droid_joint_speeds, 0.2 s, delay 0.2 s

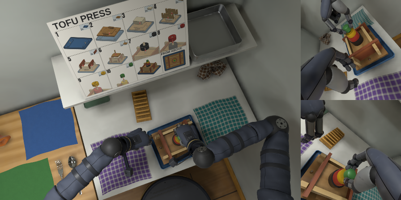R joints 74 38 -79 136 44 -101 88, 429 -91 180, 1 1 -100, 100 0 1, 19, tips 15 29 124, 24 61 125, 7 65 125, -10 43 56, -22 42 51. L joints 85 47 -91 112 99 -52 -23, 456 75 163, 0 0 -100, -12 99 0, 26, tips 15 -27 124, 24 -67 126, 7 -67 125, -10 -40 66, -22 -39 59. Torso joints 694. Base. Camera 341 84 1180, 28 -11 -96, -33 -94 1

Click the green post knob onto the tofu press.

[-0.03, 0.00, -0.03, -0.01, -0.05, 0.02, 0.00, 0.97, 0.000, 0.011, -0.005, -0.003, -0.006, -0.003, 0.000, 0.000, 0.000, 0.000, 0.000, 0.000, 0.000, 0.000, 0.000, 0.00, 0.00, 0.00, 0.00, 0.00, 0.00, 0.00, 0.74, 0.000, 0.000, 0.000, 0.000, 0.000, 0.000, 0.000, 0.000, 0.000, 0.000, 0.000, 0.000, 0.000, 0.000, 0.000, 0.000, 0.000, 0.000, 0.00]
